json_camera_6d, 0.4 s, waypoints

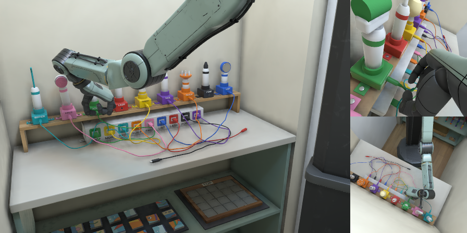R -299 -3 1203, -17 86 49, 91 -6 42, 8, tips 22 37 129, 24 76 131, 8 52 89, -13 49 79. Base. Camera 533, -2 -94 -35
{"arm": {"position": [-0.299, -0.003, 1.203], "rotation": [-0.389, -0.513, 0.765, 0.905, -0.058, 0.421], "gripper": 0.008, "thumb": [0.022, 0.037, 0.129], "index": [0.024, 0.076, 0.131], "middle": [0.008, 0.052, 0.089], "ring": [-0.013, 0.049, 0.079]}, "base": [0.000, 0.000, 0.000]}

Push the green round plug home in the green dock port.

{"arm": {"position": [-0.300, 0.001, 1.209], "rotation": [-0.389, -0.513, 0.765, 0.905, -0.059, 0.421], "gripper": 0.008, "thumb": [0.022, 0.037, 0.129], "index": [0.024, 0.076, 0.131], "middle": [0.008, 0.053, 0.089], "ring": [-0.013, 0.049, 0.079]}, "base": [0.000, 0.000, 0.000]}
